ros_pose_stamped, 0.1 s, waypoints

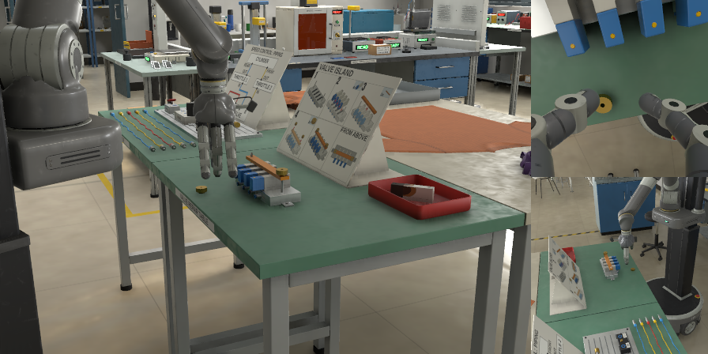R 528 126 878, 0 -1 -100, -59 -81 1, 40, tips 0 -33 176, 30 125 157, 0 30 178, -30 124 157. Camera -409 -1048 1289, 65 70 -29, 73 -69 -1
pose: {position: {x: 0.5280, y: 0.1263, z: 0.8777}, orientation: {x: 0.951, y: -0.310, z: 0.002, w: 0.003}}
gripper: {position: 0.0396}
thumb: {thumb_x: 0.0000, thumb_y: -0.0326, thumb_z: 0.1761}
index: {index_x: 0.0303, index_y: 0.1246, index_z: 0.1571}
middle: {middle_x: 0.0000, middle_y: 0.0303, middle_z: 0.1783}
ring: {ring_x: -0.0303, ring_y: 0.1244, ring_z: 0.1569}

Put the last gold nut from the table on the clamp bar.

pose: {position: {x: 0.5099, y: 0.1662, z: 0.8531}, orientation: {x: 0.996, y: -0.094, z: 0.002, w: -0.001}}
gripper: {position: 0.0398}
thumb: {thumb_x: 0.0000, thumb_y: -0.0331, thumb_z: 0.1764}
index: {index_x: 0.0303, index_y: 0.1235, index_z: 0.1572}
middle: {middle_x: 0.0000, middle_y: 0.0304, middle_z: 0.1782}
ring: {ring_x: -0.0303, ring_y: 0.1244, ring_z: 0.1568}
